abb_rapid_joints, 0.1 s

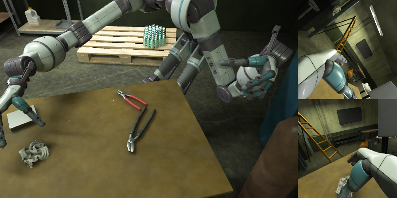R joints 106 4 -58 55 71 -40 36, 994 251 102, -5 71 -70, 96 22 15, 113, tips 21 -9 153, 29 125 155, 5 125 155. L joints 23 24 81 133 79 -69 71, 402 640 282, 88 -47 -1, -47 -88 3, 119, tips 21 13 152, 30 -130 154, 6 -130 154. Torso joints 281. Camera 951 915 675, -46 -60 -66, -78 62 -2
T_ROB_R: MoveAbsJ [106.0,4.3,-58.5,55.4,70.6,-40.3,35.9], vmax, fine, tool0;
T_ROB_R: g_MoveTo 113.2;
T_ROB_R: Set_thumb [20.6,-8.9,153.3];
T_ROB_R: Set_index [29.4,124.9,154.8];
T_ROB_R: Set_middle [5.2,124.6,154.9];
T_ROB_L: MoveAbsJ [23.2,24.4,80.9,133.0,79.4,-69.3,71.1], vmax, fine, tool0;
T_ROB_L: g_MoveTo 119.0;
T_ROB_L: Set_thumb [21.3,13.5,151.9];
T_ROB_L: Set_index [29.9,-129.6,153.6];
T_ROB_L: Set_middle [5.8,-130.1,154.5];
Set_torso [280.9];

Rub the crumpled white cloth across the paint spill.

T_ROB_R: MoveAbsJ [107.9,6.8,-57.9,57.8,72.3,-43.0,36.5], vmax, fine, tool0;
T_ROB_R: g_MoveTo 113.9;
T_ROB_R: Set_thumb [20.9,-8.8,153.3];
T_ROB_R: Set_index [29.3,124.9,154.8];
T_ROB_R: Set_middle [5.3,124.8,154.9];
T_ROB_L: MoveAbsJ [23.1,24.4,80.8,133.0,79.3,-69.3,71.0], vmax, fine, tool0;
